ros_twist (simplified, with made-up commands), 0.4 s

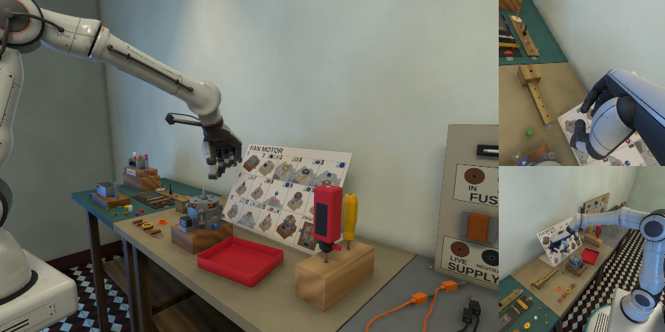R 644 -114 159, 3 -2 -100, 93 37 2, 6, tips 25 47 154, 25 86 157, 9 62 105, -14 57 94, -30 56 85. Base. Camera -80 -742 366, 81 56 -17, 57 -82 -1

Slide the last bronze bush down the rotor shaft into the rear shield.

twist: {linear: {x: 0.060, y: 0.144, z: -0.041}, angular: {x: 0.01, y: 0.01, z: 0.71}}
gripper: {position: 0.006}
thumb: {thumb_x: 0.000, thumb_y: 0.000, thumb_z: 0.000}
index: {index_x: 0.000, index_y: 0.000, index_z: 0.000}
middle: {middle_x: 0.000, middle_y: 0.000, middle_z: 0.000}
ring: {ring_x: 0.000, ring_y: 0.000, ring_z: 0.000}
little: {little_x: 0.000, little_y: 0.000, little_z: 0.000}
cmd_vel: {linear: {x: 0.000, y: 0.000}, angular: {z: 0.000}}
